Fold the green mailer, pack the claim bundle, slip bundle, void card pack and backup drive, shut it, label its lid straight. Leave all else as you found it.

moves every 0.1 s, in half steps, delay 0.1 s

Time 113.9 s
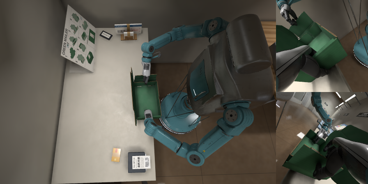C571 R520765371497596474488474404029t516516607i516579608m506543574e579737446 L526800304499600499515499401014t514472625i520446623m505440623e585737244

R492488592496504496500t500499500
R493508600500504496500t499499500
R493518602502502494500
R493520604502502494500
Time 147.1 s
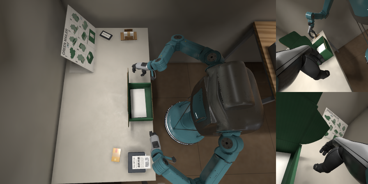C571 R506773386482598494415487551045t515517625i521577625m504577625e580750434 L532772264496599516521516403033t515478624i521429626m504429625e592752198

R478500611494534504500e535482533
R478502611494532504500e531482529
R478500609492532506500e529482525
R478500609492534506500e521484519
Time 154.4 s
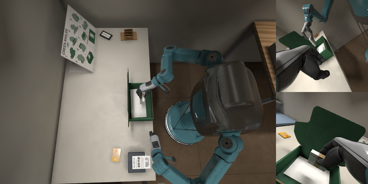C571 R514762326484592465402481496007t515535624i522557625m504558625e562757407 L532772264496599515521516403033t515478624i521429626m504429625e592752198

R500500436
hold
R500500500
hold
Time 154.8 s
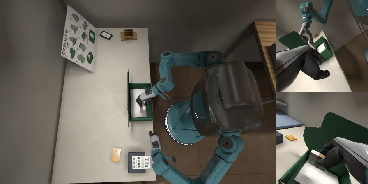C571 R514762318485592465402482495007t515535624i522557625m504558625e559757400 L532772264496599515521516403033t515478624i521429626m504429625e592752198

R496504500500500504500
R484524499499500516500
R472546497499500530500
R468562495499500536500
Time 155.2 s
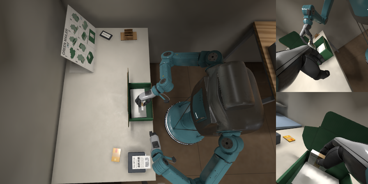C571 R510766318474590465405471495007t515535624i522557625m504558625e562761401 L532772264496599515521516403033t515478624i521429626m504429625e592752198

R470566497497500536500
R480568497497500534500e541544515
R490566500499500532500e542540511
R494556500499500522500
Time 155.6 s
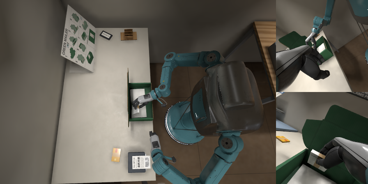C571 R505780317453580464415448496007t515535624i522557625m504558625e571770404 L532772264497599515521516403033t515478624i521429626m504429625e592752198

R496538500500500514500i498484494
R498520500
hold
hold
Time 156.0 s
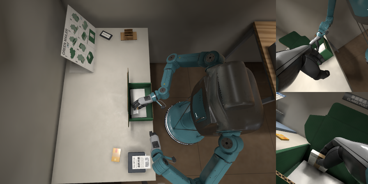C571 R504785317448577464418442496007t515535624i520557625m504557625e574773404 L532772264496599515521516403033t515478624i521429626m504429625e592752198

hold
R504500504500500498500t501511496i500492497m501496498
R508498506500500494500t500501500i501500500m500500501
R508500506500500490500t500499500i500501500m500501500
R506504502500500488500t500499500i500502500m500502500
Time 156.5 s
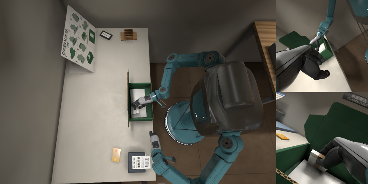C571 R506786318451579464416446496011t515533625i520558626m504558626e574773405 L532772264496599515521516403033t515478624i521429626m504429625e592752198

R506508502501500484500t500499499i499502499m500502499
R508510500501500482500t500498500i499503500m500503500
R508510500501500482500t500492500i500509500m500509500
R510512500501500482500t501485500i501514500m500515500
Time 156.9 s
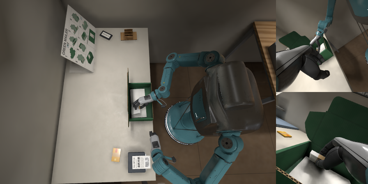C571 R507788318461585464410457495019t515529624i519563625m504563625e573771405 L532772264496599515521516403033t515478624i521429626m504429625e592752198

R510512500501500480500t501483500i501517500m500515500
R510512500501500476500t500488500i501513500m500512500e484486497
R508512498501500474500e480482497
R506504500501500474500e482484495
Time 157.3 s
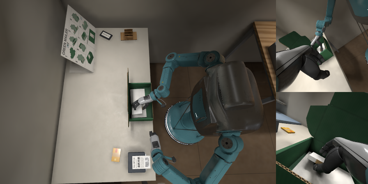C571 R510790318473590464405470495050t515513624i521579625m504579625e570769405 L532772264496599515521516403033t515478624i521429626m504429625e592752198

R504470500501500484500
R504434500t500501500
R506416500
R506420500e468464495
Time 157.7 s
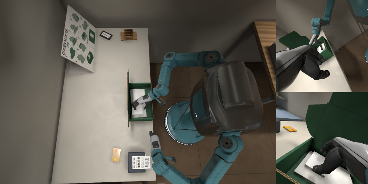C571 R511782318482592464402479495052t515513624i521580625m504580625e565764403 L532772264496599515521516403033t515478624i521429626m504429625e592752198

R502450500e478474497
R500482500
R500498500
hold
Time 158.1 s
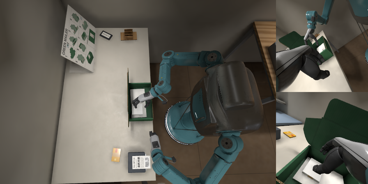C571 R512773318482592465402479495052t515513624i521580625m504580625e563761403 L532772264496599515521516403033t515478624i521429626m504429625e592752198

L492500498500496500500t500502500i500498500m500497500
L460502491498480498500t500508500i500492500m500492500
L425506481496462496500t500513500i500487500m500487500
L405506477496454496500t500517500i500484500m500484500
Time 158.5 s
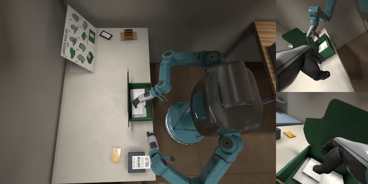C571 R512773318482592465402479495052t515513624i521580625m504580625e563761403 L523773262496599513535514407047t515484625i521422626m504422625e589752200

L403504477496452496500t500518500i500483500m500483500
L403504475496452498500t500514500i500487500m500487500
L403504475496450498500m500492500
L403506477496450498500
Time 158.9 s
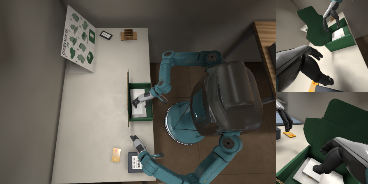C571 R512773318482592465402479495052t515513624i521580625m504580625e563761403 L503774256496599510565510425084t515503625i521404626m504404625e580751206

L401504477496452498500
L401504475494452498500
L403506475494450498500
L407508473496448498500
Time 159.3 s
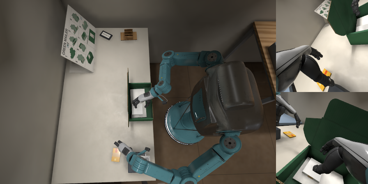C571 R512773318482592465402479495052t515513624i521580625m504580625e563761403 L479775250497600504590505457085t515504625i521403626m504403625e569748215

L415514469496450498500
L447530460494454498500
L482550455494460498500
L501576464496472500500
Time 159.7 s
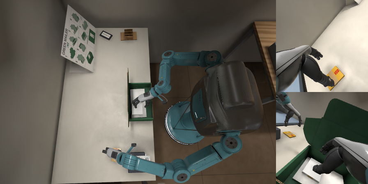C571 R512773318482592465402479495052t515513624i521580625m504580625e563761403 L470783242499600501599502486085t515504625i521403626m504403625e564746222

L505584482498486500500
L504558494
hold
hold
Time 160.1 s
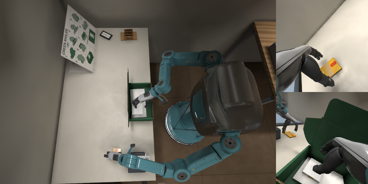C571 R512773318482592465402479495052t515513624i521580625m504580625e563761403 L471793240499600500599501490085t515504625i521403626m504403625e566751223

L500500500
L500504500
L500520498
L500536498500498500500
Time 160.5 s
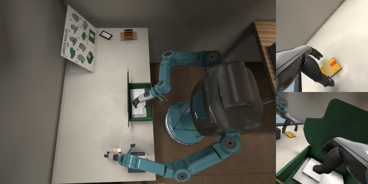C571 R512773318482592465402479495052t515513624i521580625m504580625e563761403 L471795240499600500599501490085t515504625i521403626m504403625e566752223

L500536498
L500526500
L500514500
L500506500
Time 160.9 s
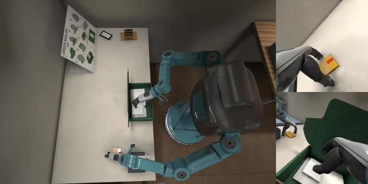C571 R512773318482592465402479495052t515513624i521580625m504580625e563761403 L471800240498600500600502491085t515504625i521403626m504403625e567754224

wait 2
L500502500t500496500i500503500m500505500
L500500500
Lt500495500i500503500
Lt500495500i500503500m500505500
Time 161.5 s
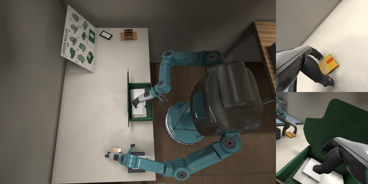C571 R512773318482592465402479495052t515513624i521580625m504580625e563761403 L471800240499600500600501491079t515501624i521406626m504407625e567754224

Lt500495500m500505500
L500500500t500495500i500503500m500505500
Lt500495500i500503500m500505500
Lt500495500m500505500
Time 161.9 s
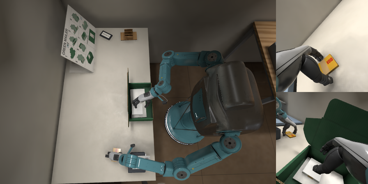C571 R512773318482592465402479495052t515513624i521580625m504580625e563761403 L471800240499600500600501491068t515495624i521410626m504414625e566754224

Lt500495500i500503500m500505500
Lt500495500i500503500m500505500
Lt500495500m500505500
Lt500495500i500503500m500505500
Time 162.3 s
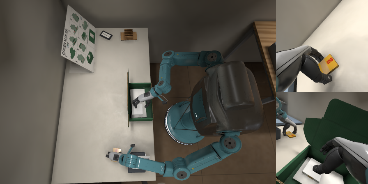C571 R512773318482592465402479495052t515513624i521580625m504580625e563761403 L471800240499600500600501491059t515491624i521413626m504420625e567754224

Lt500495500i500503500m500505500
Lt500495500i500503500m500505500
R500500506 Lt500501500i500503500m499500500
R501500540 Lt500501500i500504500
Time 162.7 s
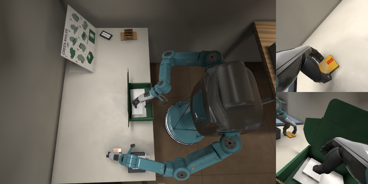C571 R512773319482592465402479495052t515513624i521580625m504580625e563761403 L471800240499600500600501491054t515489624i521417626m504423626e566754224

R503498578 L500500500
R505498596 L500500500i500504500
R505498598 L500496500i500505500
R505498596e553468588 L500476500i500505500e500488490
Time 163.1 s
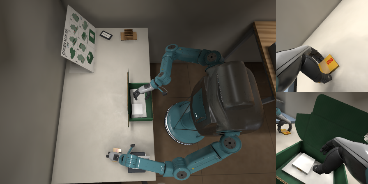C571 R513773340482592465402479495052t515513624i521580625m504580625e571759420 L471799240499600500600501491053t515490624i521422626m504422626e567754224

R505498596e557460584 L500452500i500506500e498478486
R505498598 L500424500t500496500i500502499m501502499
R503500598 L502406500t500489499i500505499m501504499
R503498598 L514404508500506500500t500497500m500502500
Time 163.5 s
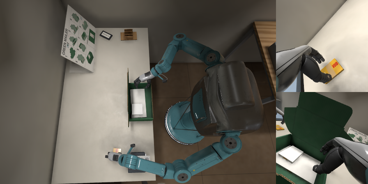C571 R513772358482592465402479495052t515513624i521580625m504580625e585750437 L471785240498600500600502491046t515486624i521427625m504424625e565748221

R505498598 L529416521500516500500t500495500i500504500m500504500
R505498596 L555448536500530500500t500496500i500504500m500504500
R503498590 L574478551502540500500m500504500
R502498556 L586498557502544498500t500496500i501504500m500504500
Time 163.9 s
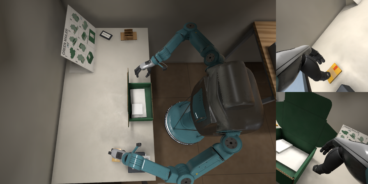C571 R514772381482592465402479495052t515513624i521580625m504580625e599737448 L484773249497600501595503468034t515480624i521432625m504429625e570747214

R499500520 L588504557500544498500t500496500i501504500m500504500
R500502502 L586506557500546498500t500496500m500504500e533510469
L586506557500546498500t500496500i500504500m500504500
L588506559502546498500t500496500i500504500m500504500
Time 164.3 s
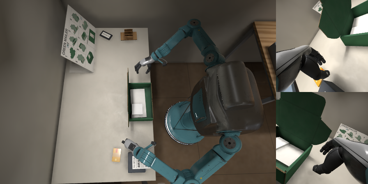C571 R514772381482592465402479495052t515513624i521580625m504580625e601735449 L503773261498600500579502439025t515476624i521437625m504434625e577750208

L588504559502546498500t500496500i500504500m500504500
L586504557500546498500t500496500i500504500m500504500
L586504557500546498500t500496500i500504500m500504500
L588506559502546498500t500496500i500504500m500504500
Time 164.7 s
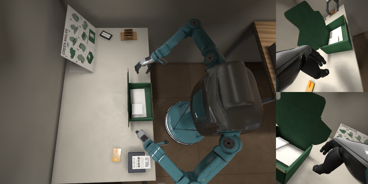C571 R514772381482592465402479495052t515513624i521580625m504580625e601735449 L521774273498600501554502416015t515471624i521442625m504439625e581752205

L588506559502546498500t500496500i500504500m500504500
L586504559500546498500t500496500i500504500m500504500
L586504559500546498500t500496500i500505500m500504500
L586504559500546498500t499496500i500505500m500504500
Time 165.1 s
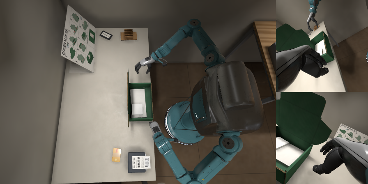C571 R514772381482592465402479495052t515513624i521580625m504580625e601735449 L538775284499600501527501404007t516467624i522446625m504443625e581755207

L580504555502542498500t499496500m500504500
L551502534502526498500t500496500m500505500
Lt500495500
Lt500495500
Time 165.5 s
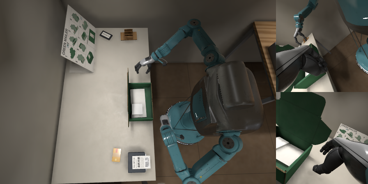C571 R514772381482592465402479495052t515513624i521580625m504580625e601735449 L549775291500600502508502400000t515462624i522450625m504449625e580757210

L500500500t500495500
Lt500496499i499503499m500501500
Lt501491497i499507498m500503499
Lt501491496i499507497
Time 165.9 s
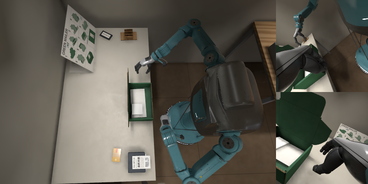C571 R514772381482592465402479495052t515513624i521580625m504580625e601735449 L549775292500600502508502400000t515459624i521450626m504450625e580757210

Lt501497499i500503499m500501500
hold
hold
L465494469500478500500t501501500i500499500m500496501
L430490438500454500500t500517502i501481503m499481503
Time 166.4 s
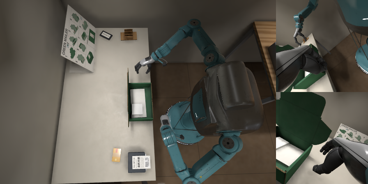C571 R514772382482592465402479495052t515513624i521580625m504580625e601735449 L546775289500600502514502401000t515460624i522449626m504450625e581756208

L417488425500444500500t500535502i503462502m500463502
L419488425500444500500t500537500i499460499m500463499
L417488427498446500500t500527498m501477498
L414490429498446502500m500487498
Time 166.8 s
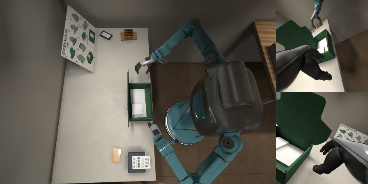C571 R514772381482592465402479495052t515513624i521580625m504580625e601735449 L528772273500600502552502415071t515496626i522408627m504411626e584752203

L412494433500448502500
L408496437500450502500m500497499
L404500443500452500500
L404506449498454500500
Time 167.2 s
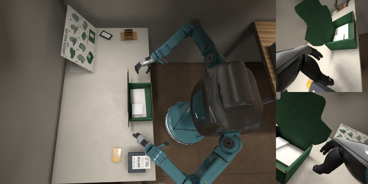C571 R514772381482592465402479495052t515513624i521580625m504580625e601735449 L506772258500600502583501444081t515502624i521405626m504405625e581750204

L402508451498456502500
L400508450498456502500
L400508450498456502500
L404514455498458502500
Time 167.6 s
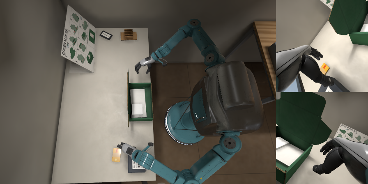C571 R514772381482592465402479495052t515513624i521580625m504580625e601735449 L485773247499600501596501473081t515502624i521405626m504405625e573748211

L413534459498462502500
L427560465498470502500
L453586476498482502500
L478596489
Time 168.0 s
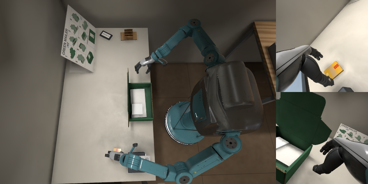C571 R514772381482592465402479495052t515513624i521580625m504580625e601735449 L472787240499600501600501492081t515502624i521405626m504405625e566749221

L494566498
L498524502
L500502502500500502500
hold
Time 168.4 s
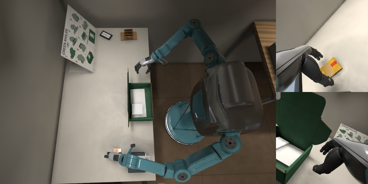C571 R514772381482592465402479495052t515513624i521580625m504580625e601735449 L472793240498600500600502492081t515502624i521405626m504405625e567752222

hold
L500520500500498500500
L500538500
L500538500500498500500
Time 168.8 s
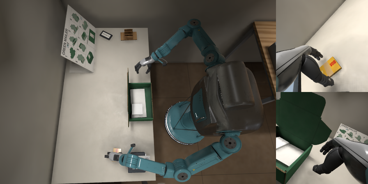C571 R514772381482592465402479495052t515513624i521580625m504580625e601735449 L471797240498600500600502493081t515502624i521405626m504405625e567753223

L500528500
L500514500
hold
hold
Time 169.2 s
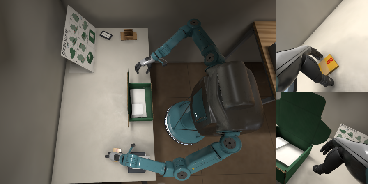C571 R514772381482592465402479495052t515513624i521580625m504580625e601735449 L471800240499600500600502493081t515502624i521405626m504405625e567754224

L500500500t500497500i500502500m500503500
Lt500495500i500504500m500505500
L500498500t500495500i500504500m500505500
Lt500495500i500504500m500505500
Lt500495500i500504500m500505500
Lt500495500i500504500m500505500
